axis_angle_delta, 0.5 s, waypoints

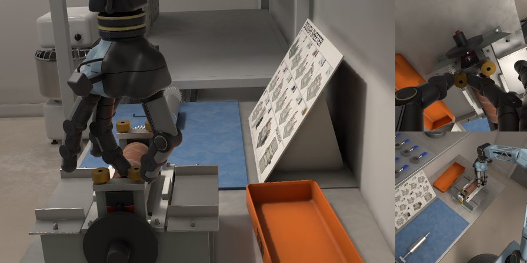R 712 -387 196, 0 1 -100, -90 43 0, 18, tips 0 -22 175, 30 94 176, 0 19 177, -30 94 176. Camera 892 -1083 503, -12 93 -35, 99 12 -4

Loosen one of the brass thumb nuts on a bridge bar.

position: 0.0 0.1 0.2; rotation: -0.03 -0.07 1.00 2.9; gripper: 2.6; thumb: 0.0 -0.5 0.0; index: 0.0 0.1 0.0; middle: 0.0 0.5 0.0; ring: 0.0 0.0 0.0
